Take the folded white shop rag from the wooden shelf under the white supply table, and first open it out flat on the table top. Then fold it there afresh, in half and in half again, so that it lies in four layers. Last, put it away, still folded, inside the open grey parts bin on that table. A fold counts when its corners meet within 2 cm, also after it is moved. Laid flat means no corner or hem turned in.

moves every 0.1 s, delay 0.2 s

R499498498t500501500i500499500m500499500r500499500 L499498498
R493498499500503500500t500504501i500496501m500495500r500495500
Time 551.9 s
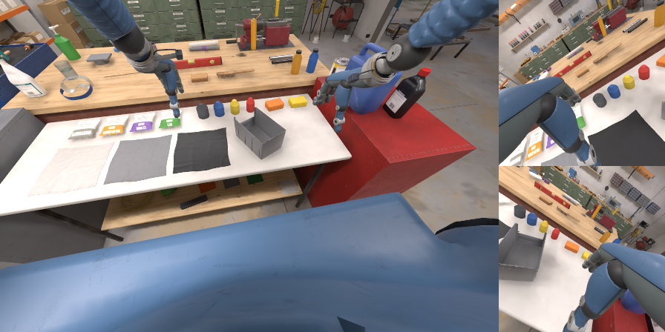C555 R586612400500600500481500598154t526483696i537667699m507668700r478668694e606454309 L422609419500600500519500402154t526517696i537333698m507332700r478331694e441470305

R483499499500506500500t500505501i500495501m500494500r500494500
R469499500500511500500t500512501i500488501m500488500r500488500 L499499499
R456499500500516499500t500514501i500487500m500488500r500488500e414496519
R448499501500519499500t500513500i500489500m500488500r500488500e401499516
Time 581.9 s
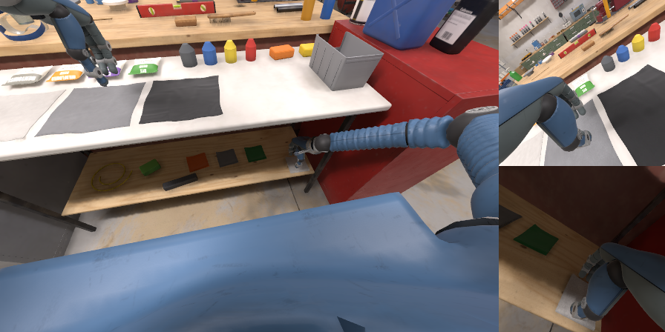C555 R575709415500600498485502599076t526524698i537626700m507626700r478626694e645571327 L388565389500600500519500402048t527462698i537389699m507388699r478387694e423441269

hold
hold
R502505500e496509500
R504512500501500500500
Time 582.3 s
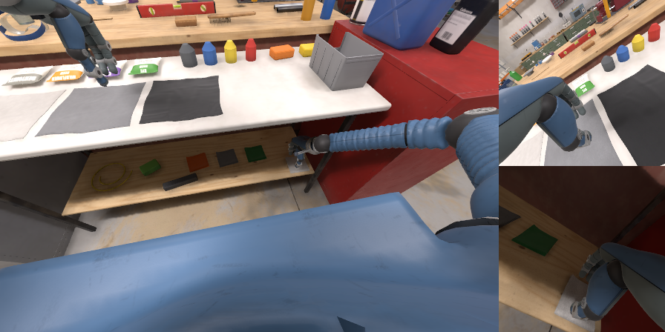C555 R575709415500600500486500599076t526524698i537626700m507626700r478626694e645572327 L387565389500600500519500402048t527462698i537389699m507388699r478387694e423441269

R505519500
R504521499
R502517500
R501512499
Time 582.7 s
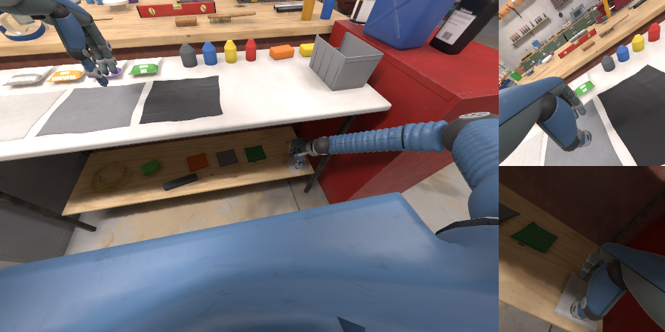C555 R576714416500600500486500599076t526524698i537626700m507626700r478626694e644574326 L388565389500600500519500402048t527462698i537389699m507388699r478387694e423441269

R500506500
R500502499
hold
hold
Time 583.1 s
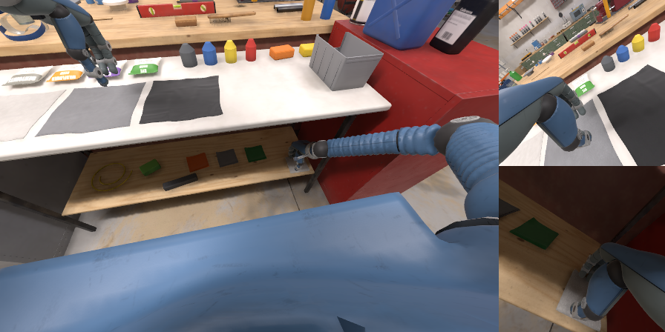C555 R577718416500600500486500599076t526524698i537626700m507626700r478626694e643578327 L388565389500600500519500402048t527462698i537389699m507388699r478387694e423441269

hold
hold
hold
R498500499
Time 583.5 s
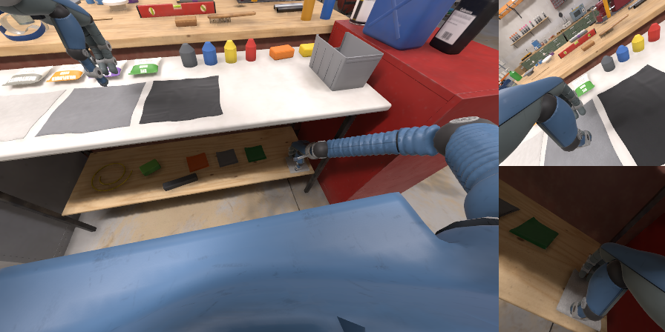C555 R577719416500600501486499599076t526524698i537626700m507626700r478626694e643578326 L388565389500600500519500402048t527462698i537389699m507388699r478387694e423441269

R497502498
hold
hold
hold
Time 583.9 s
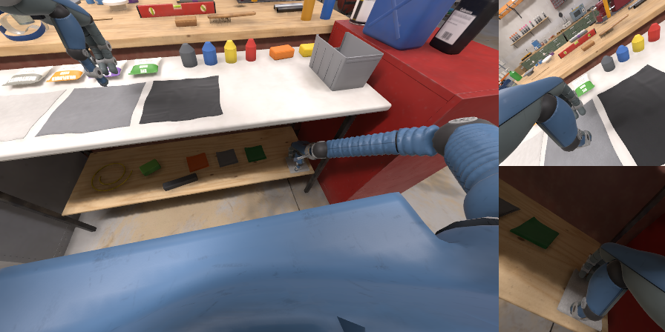C555 R576719415500600500486500599076t526524698i537626700m507626700r478626694e642578327 L388565389500600500519500402048t527462698i537389699m507388699r478387694e423441269

hold
R500500499
R500501499
hold
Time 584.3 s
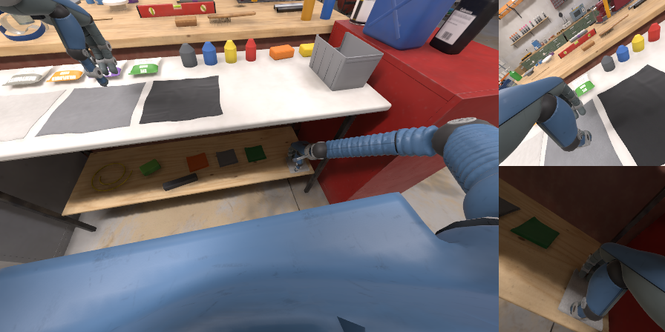C555 R576720415500600501486499599076t526524698i537626700m507626700r478626694e642579327 L388565389500600500519500402048t527462698i537389699m507388699r478387694e423441269

hold
hold
hold
R499499499
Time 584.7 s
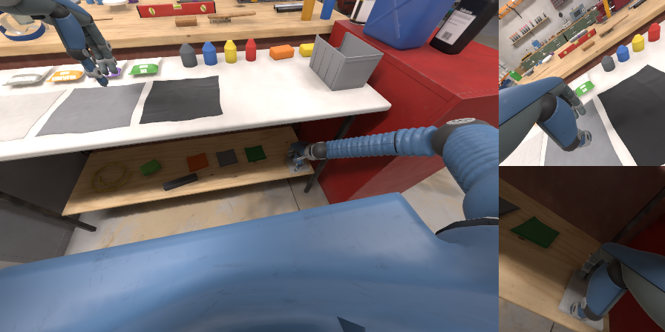C555 R576720415500600501486499599076t526524698i537626700m507626700r478626694e642579327 L388565389500600500519500402048t527462698i537389699m507388699r478387694e423441269

R492499498m500500499
R485499496i499500499
R479499495e489509505
R477499495
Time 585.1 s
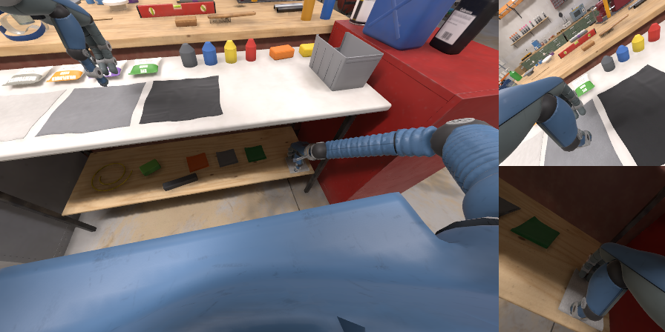C555 R575720415500600501486499599076t526524698i537626700m507626699r478626694e642579327 L388565389500600500519500402048t527462698i537389699m507388699r478387694e423441269

R477499495
R476499495m500500501
R476499495i501501501
R478499495
